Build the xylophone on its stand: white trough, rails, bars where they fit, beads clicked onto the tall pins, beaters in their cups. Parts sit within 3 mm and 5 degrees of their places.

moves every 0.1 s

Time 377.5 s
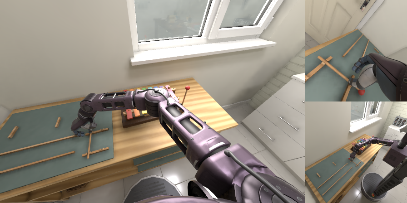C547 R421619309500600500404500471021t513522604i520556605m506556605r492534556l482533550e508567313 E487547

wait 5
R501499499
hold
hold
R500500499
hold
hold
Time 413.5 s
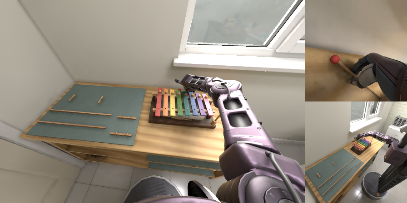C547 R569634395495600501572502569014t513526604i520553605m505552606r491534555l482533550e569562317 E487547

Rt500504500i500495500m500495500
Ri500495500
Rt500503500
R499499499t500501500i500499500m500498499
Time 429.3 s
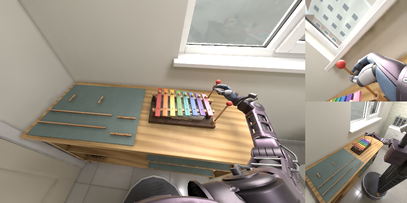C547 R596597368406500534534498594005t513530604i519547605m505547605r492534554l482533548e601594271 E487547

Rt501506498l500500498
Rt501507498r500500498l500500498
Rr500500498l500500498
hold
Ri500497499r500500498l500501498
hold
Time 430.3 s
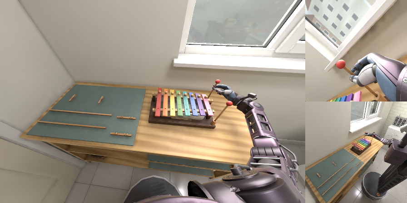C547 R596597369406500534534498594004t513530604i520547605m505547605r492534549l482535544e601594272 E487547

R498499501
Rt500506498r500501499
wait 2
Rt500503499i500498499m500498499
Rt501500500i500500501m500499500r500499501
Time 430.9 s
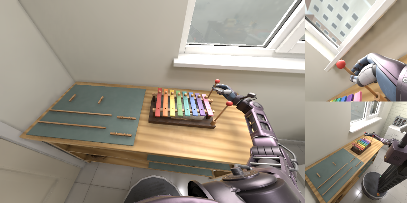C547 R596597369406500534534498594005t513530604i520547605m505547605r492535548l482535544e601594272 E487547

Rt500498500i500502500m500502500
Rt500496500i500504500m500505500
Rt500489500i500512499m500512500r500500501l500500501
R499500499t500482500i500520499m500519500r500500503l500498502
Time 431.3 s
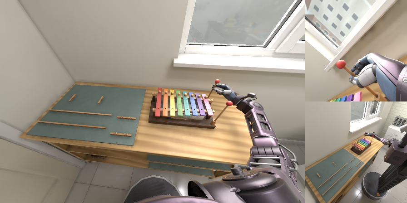C547 R596597369406500534534498594014t513525604i520552606m505552605r492534549l482535544e601594272 E487547

Rt500485500i500516500r500500503l501498503
Rr500499503l501498503
Rr500499503
Rr500500502
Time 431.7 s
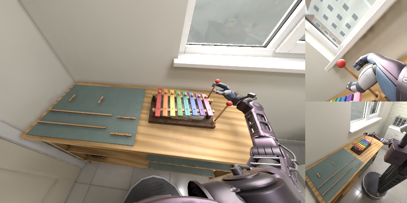C547 R596597369406500534534498594045t513510604i520568606m505568605r492533554l483532548e601594272 E487547

Rl500500501
Rr500500501l500500501
Rr499500501l500500501
Rl500500501
Rr500500501
hold
R502499498l500501501
R507499496
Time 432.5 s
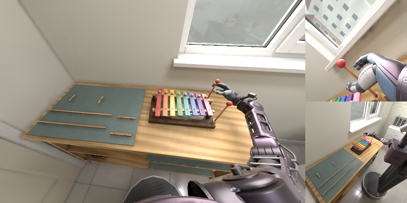C547 R596597369406500534534498594045t513510604i520568606m505568605r492533555l482533550e601594272 E487547

R515497492
R523494487
R529490481e507492496
R532487476e509491494
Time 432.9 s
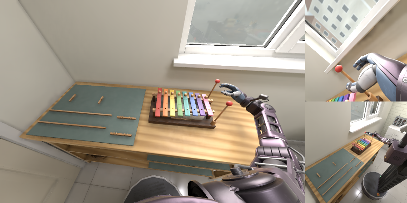C547 R606595363406500534534498594045t513510604i520568606m505568605r492533556l482533550e603592271 E487547

R533485474
R533484473
R530485475
R526487479
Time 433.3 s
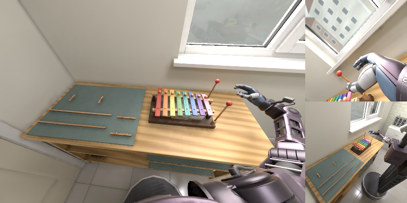C547 R619589354406501534534498594045t513510604i520568606m505568605r492533556l482533550e607587268 E487547

R518490484
R512493489
R505496494
R501498497
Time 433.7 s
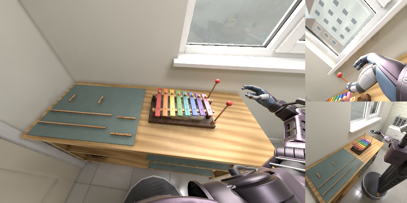C547 R624587350406500534534498594045t513510604i520568606m505568605r492533556l482533550e609583268 E487547

hold
hold
hold
hold
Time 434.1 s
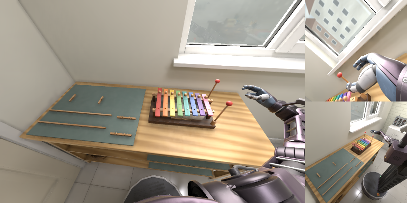C547 R624587350406500534534498594045t513510604i520568606m505568605r492533556l482533550e609583268 E487547

hold
hold
hold
hold
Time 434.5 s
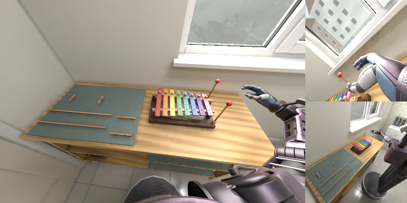C547 R624587350406500534534498594045t513510604i520568606m505568605r492533556l482533550e609583268 E487547

done
